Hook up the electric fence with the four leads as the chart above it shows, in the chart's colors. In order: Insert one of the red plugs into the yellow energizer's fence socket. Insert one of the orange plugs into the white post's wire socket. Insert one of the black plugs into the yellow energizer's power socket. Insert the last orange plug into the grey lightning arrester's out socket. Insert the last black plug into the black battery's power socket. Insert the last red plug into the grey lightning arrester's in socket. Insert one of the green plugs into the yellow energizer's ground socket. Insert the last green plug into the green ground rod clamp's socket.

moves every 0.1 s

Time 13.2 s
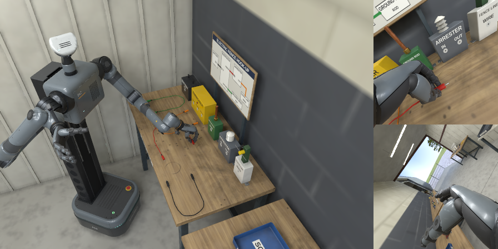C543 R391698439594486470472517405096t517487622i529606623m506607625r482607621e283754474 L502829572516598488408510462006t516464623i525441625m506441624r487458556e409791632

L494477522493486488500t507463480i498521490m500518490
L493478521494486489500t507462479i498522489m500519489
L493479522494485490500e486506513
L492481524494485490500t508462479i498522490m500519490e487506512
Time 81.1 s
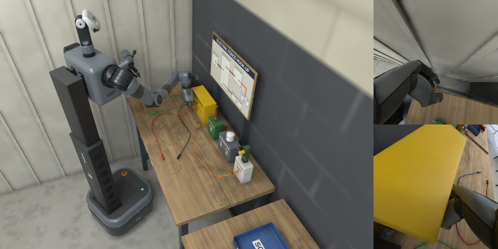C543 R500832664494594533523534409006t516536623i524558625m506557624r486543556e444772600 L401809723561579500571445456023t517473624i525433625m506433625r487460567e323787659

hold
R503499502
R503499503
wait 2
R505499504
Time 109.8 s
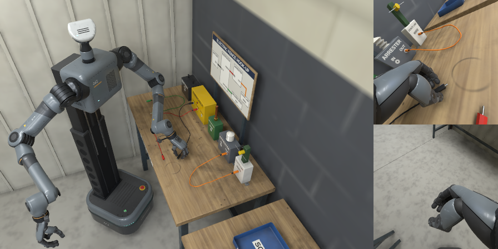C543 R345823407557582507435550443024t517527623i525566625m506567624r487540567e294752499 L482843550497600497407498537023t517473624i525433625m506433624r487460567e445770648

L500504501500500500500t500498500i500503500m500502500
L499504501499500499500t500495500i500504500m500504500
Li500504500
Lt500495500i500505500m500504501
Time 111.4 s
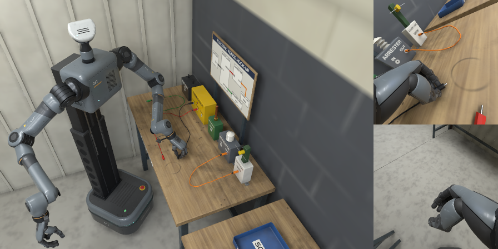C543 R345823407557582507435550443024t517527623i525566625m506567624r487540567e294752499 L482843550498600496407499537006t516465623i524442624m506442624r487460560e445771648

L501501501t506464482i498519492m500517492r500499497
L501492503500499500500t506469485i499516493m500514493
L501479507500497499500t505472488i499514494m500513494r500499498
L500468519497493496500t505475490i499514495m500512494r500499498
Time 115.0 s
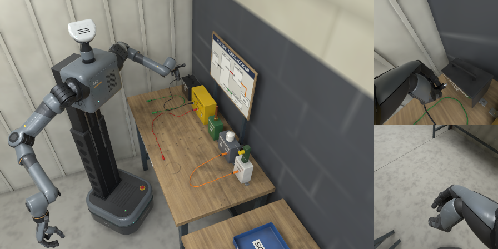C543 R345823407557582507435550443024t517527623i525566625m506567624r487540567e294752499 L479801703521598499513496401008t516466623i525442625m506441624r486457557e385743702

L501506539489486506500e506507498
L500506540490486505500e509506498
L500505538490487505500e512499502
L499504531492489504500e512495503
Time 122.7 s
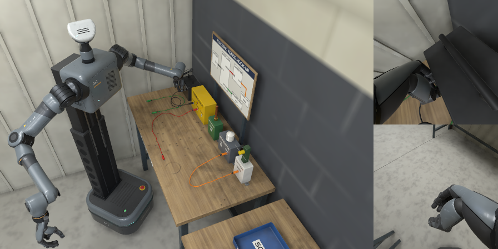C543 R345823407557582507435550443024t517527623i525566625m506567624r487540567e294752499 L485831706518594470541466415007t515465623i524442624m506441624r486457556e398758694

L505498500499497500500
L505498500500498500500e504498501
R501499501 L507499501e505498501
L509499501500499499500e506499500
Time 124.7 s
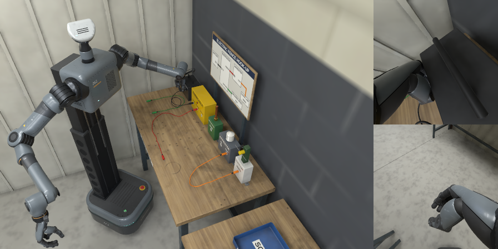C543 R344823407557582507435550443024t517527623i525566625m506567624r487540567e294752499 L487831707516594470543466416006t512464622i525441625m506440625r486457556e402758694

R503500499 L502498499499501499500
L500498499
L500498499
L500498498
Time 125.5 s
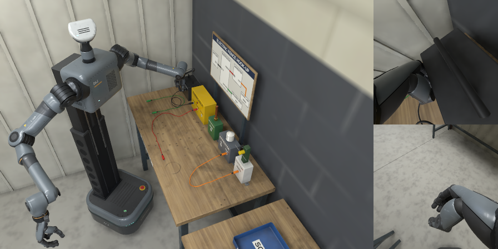C543 R345822407556582507435550443024t517527623i525566625m506567624r487540567e294752499 L487831707516594469542465416007t513464623i525441625m506440625r486457556e401758695

L501499499t502488496i499506498m500506498
R499500499 L502499498t500501500i500499500m500499500
Lt500501500i500499500
Lt500502500i500499500m500499500
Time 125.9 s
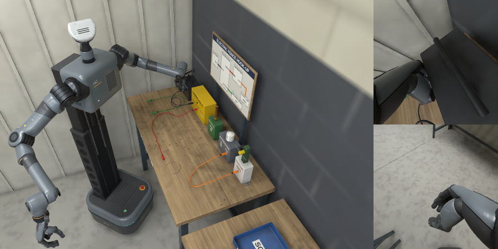C543 R345823407557582507435550443024t517527623i525566625m506567624r487540567e294752499 L487831707516594469542465416011t512466623i525439625m506438625r486457556e401758694

L500499499t500502499i500499499m500499499
L498498499t501507500i500496499m500495499r500501502
L496495499t503507500i501494499m500494499r500501505
L492491500t503505501i501494500r500503507
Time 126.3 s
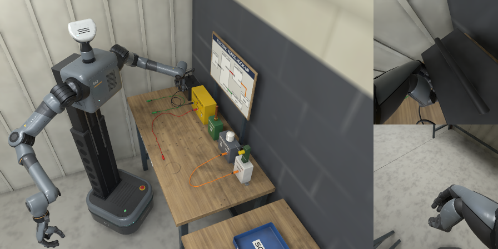C543 R345823407556582507435550443024t517527623i525566625m506567624r487540567e294752499 L487830706516594469542465416020t513471623i525435624m506433624r487458558e400757695

L483489498501500496500t503502501i500498500m500499500r500502507
L475488495503500493500m500502500r500501505
L470489492504500490500r500500503
L469490491504501488500t501500500r500500502
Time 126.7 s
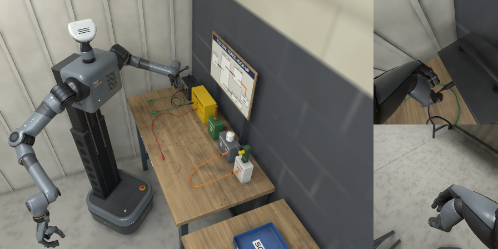C543 R345823407556582507435550443024t517527623i525566625m506567624r487540567e294752499 L477825705525593473539465415024t516473624i525433624m506433624r487460565e385755695

L472492491504501489500e455491495
L478494492503500491500e465491495
L488497495502500495500
hold
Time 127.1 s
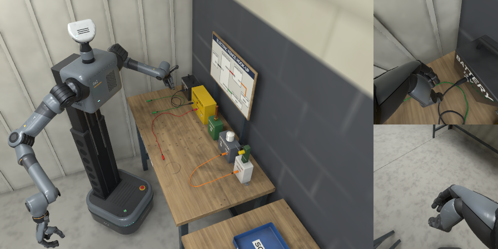C543 R345823407557582507435550443024t517527623i525566625m506567624r487540567e294752499 L468822702537590477534464413023t517473624i525433624m506434624r487460566e370752694

hold
hold
hold
hold
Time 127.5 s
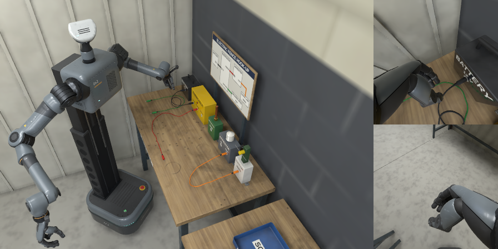C543 R345823407556582507435550443024t517527623i525566625m506567624r487540567e294752499 L468822702537590477534464413023t517473624i525433624m506434624r487460566e370752693

L499498490503502499500
L498497479507505499500
L497495468512508499500e495509491
L496494461515510499500e496512489
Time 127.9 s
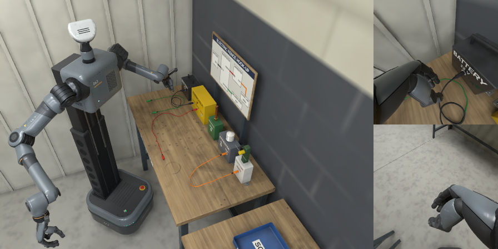C543 R345822407556582507435550443024t517527623i525566625m506567624r487540567e294752499 L468821695537592484527473408023t517473624i525433624m506434624r487460566e369754692

L496493457515511499500e501508495
L496493457515511499500e507505500
L496494458515511499500e512505502
L496495456515512498500e516507501
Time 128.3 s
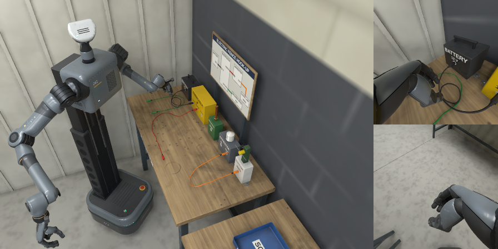C543 R345823407557582507435550443024t517527623i525566625m506567624r487540567e294752499 L466818677537593500511495401023t517473624i525433624m506434624r487460566e371757691

L495496453513514498500e511513494
L495497449510516499500e507518488
L494499446506517499500e508515491
L494500446503518499500e512510495
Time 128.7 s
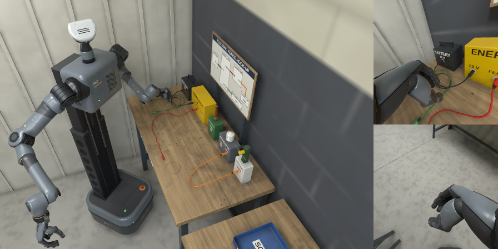C543 R345823407556582507435550443024t517527623i525566625m506567624r487540567e294752499 L463816655541591506489511401023t517473624i525433624m506434624r487460566e376763687

L495501447502519499500e515509496
L495501448501519499500e516510495
L495501448500519500500e516511493
R500500500 L495501447499519501500e516512492
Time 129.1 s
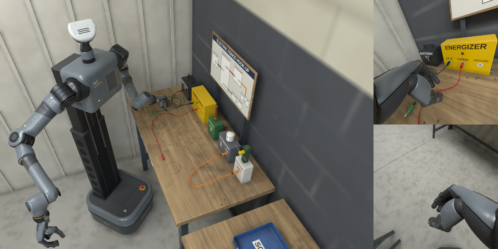C543 R345823407557582507435550443024t517527623i525566625m506567624r487540567e294752499 L461816632542591497462515408023t517473624i525433624m506434624r487460566e383768685

L495501447498519501500e516512491
L495501448498520501500e516511490
L495502448497520501500e517511489
L496504448497519501500e517512487
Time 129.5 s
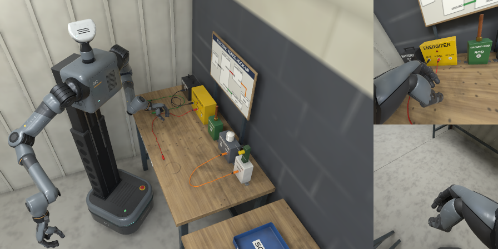C543 R345823407557582507435550443024t517527623i525566625m506567624r487540567e294752499 L458816608539591483438512423023t517473624i525433624m506434624r487460566e390773680

L496507449498519501500e518512484
L496511449498519500500e518512483
L496515449499518500500e518512481
L496518449499518500500e518512478
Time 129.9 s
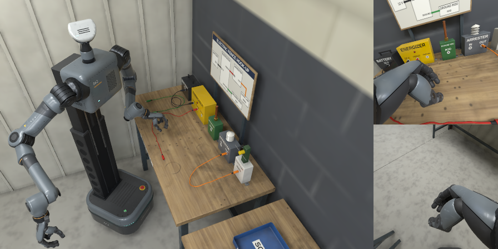C543 R345823407556582507435550443024t517527623i525566625m506567624r487540567e294752499 L456820586533590472419512442023t517473624i525433624m506434624r487460566e398779672

L496519450499518500500e518511478
L496519453500517500500e518510478
L497516462500514500500
L499511474500510500500
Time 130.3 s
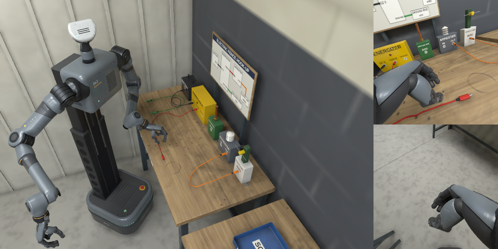C543 R345823407556582507435550443024t517527623i525566625m506567624r487540567e294752499 L454828565526590466408513464023t517473624i525433624m506434624r487460566e405783662

L500506487
hold
hold
hold
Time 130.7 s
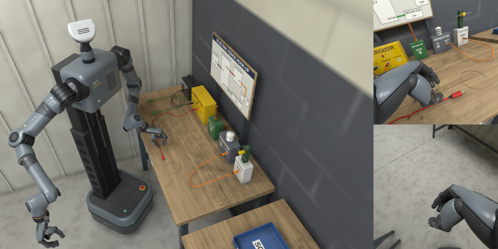C543 R345823407557582507435550443024t517527623i525566625m506567624r487540567e294752499 L454829562525590465406513467023t517473624i525433624m506434624r487460566e406784660

hold
L503503493504501504500
L505506486508501507500
L506508482510500508500
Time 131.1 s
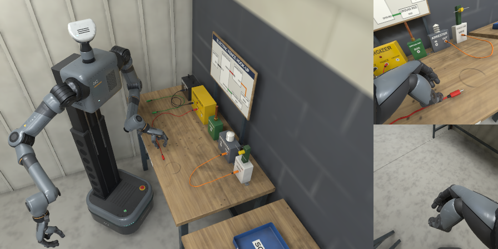C543 R345823407557582507435550443024t517527623i525566625m506567624r487540567e294752499 L454831559520593470405510469023t517473624i525433624m506434624r487460566e407785655

L507509481511500509500
L506511481512501510500
L505514483512501510500
L504517487511500509500e511500469
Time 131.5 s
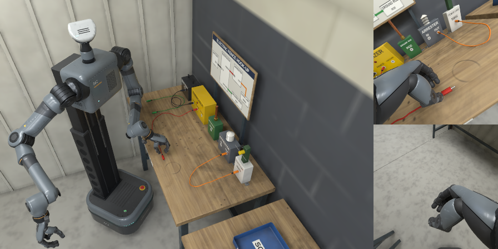C543 R345823407556582507435550443024t517527623i525566625m506567624r487540567e294752499 L456836552506599486404502471023t517473624i525433624m506434624r487460566e410788640

L503518490509500508500
L502515495
L501510499
L500506501500500500500
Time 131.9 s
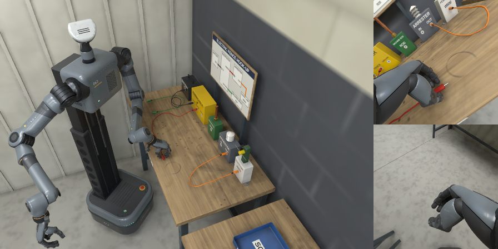C543 R345823407556582507435550443024t517527623i525566625m506567624r487540567e294752499 L457842549499600495404497471023t517473624i525433624m506434624r487460566e412787633

L500503501
hold
hold
L499503501501500500500t500497500i500502500m500501501
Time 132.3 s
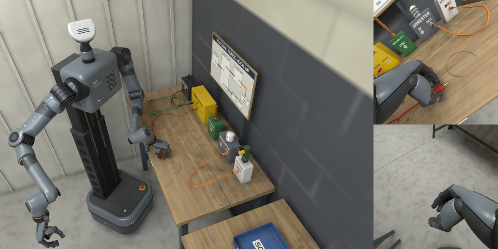C543 R345823407557582507435550443024t517527623i525566625m506567624r487540567e294752499 L457843549499600495404497471023t517473624i525433624m506434624r487460566e413787633

L499504501t500495500i500504500m500504501
hold
L499504501500500500500t500495500i500504500m500504500
Lt500495500i500504500m500504500
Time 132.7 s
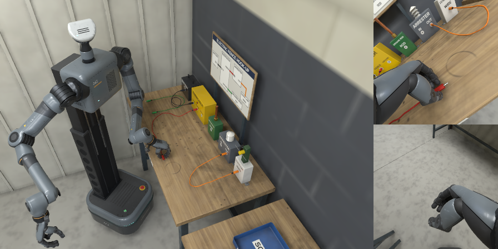C543 R345823407557582507435550443024t517527623i525566625m506567624r487540567e294752499 L457843549500600496404498471016t517470624i525437624m506438624r487460566e413787633

Lt500495499i500504500m500504500
Lt500494499i500504500m500504500
Lt500499499i500504500m500499500
Lt501492498i500502499m500502499
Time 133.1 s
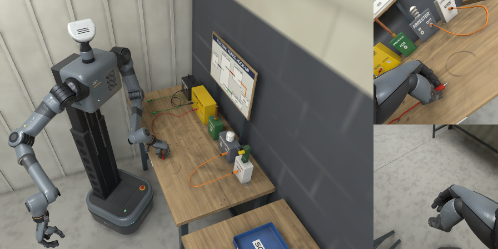C543 R345823407557582507435550443024t517527623i525566625m506567624r487540567e294752499 L457843549499600495404498471011t516468624i525441625m506441624r487460566e413787633

Lt503476491i499509496m500509496r500499498
Lt505463482i499516493m500516492r500500497
Lt506460479i498519491m500518490
Lt506462480r500500497
